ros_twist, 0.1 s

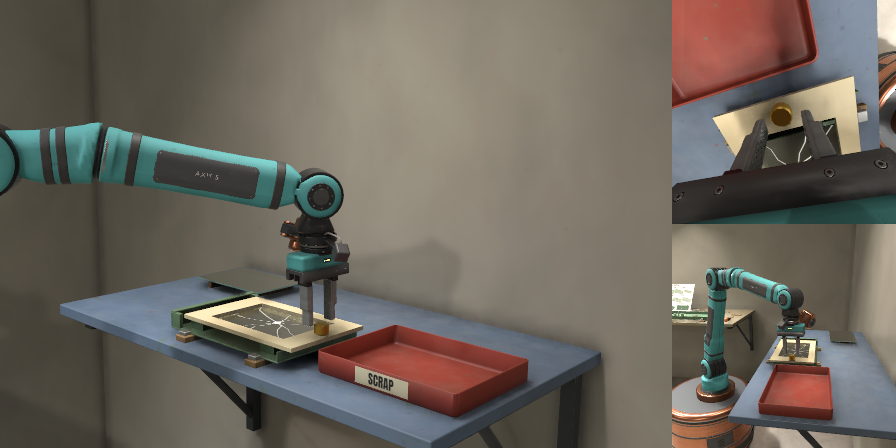R 691 -327 79, 3 -1 -100, -100 -7 -3, 42. Base. Camera -182 -1445 492, 62 76 -17, 78 -63 1

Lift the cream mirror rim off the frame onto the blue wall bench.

twist: {linear: {x: -0.154, y: 0.155, z: -0.013}, angular: {x: 0.00, y: 0.12, z: 0.10}}
gripper: {position: 0.042}
cmd_vel: {linear: {x: 0.000, y: 0.000}, angular: {z: 0.00}}
